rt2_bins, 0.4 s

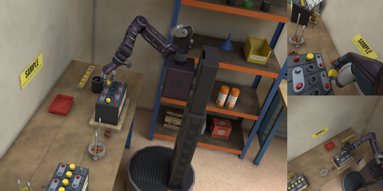R 432 104 1031, 0 0 -100, 81 58 0, 17, tips 13 24 104, 20 53 105, 5 55 106, -9 36 47, -18 35 43. Base. Camera 133 1497 2011, 5 -80 -59, -98 -15 13

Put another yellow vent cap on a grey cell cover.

0 111 158 114 127 127 140 249 128 128 128 128 128 128 128 128 128 128 128 128 128 128 128 128 128 128
